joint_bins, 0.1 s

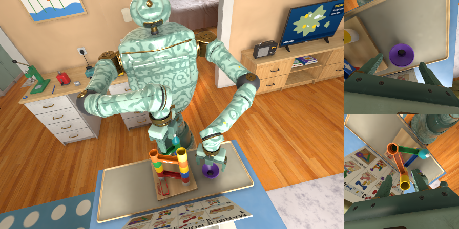R joints 94 14 -76 80 -141 131 141, 500 -51 315, 0 -1 -100, -84 55 -1, 53. L joints 79 22 -92 77 106 -96 54, 515 114 103, 0 1 -100, 52 85 1, 98. Torso joints 408. Base. Camera 883 -35 814, -72 4 -69, 18 98 -13

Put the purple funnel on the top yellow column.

125 144 131 149 129 129 132 123 128 128 128 128 128 128 128 228 128 128 128 128
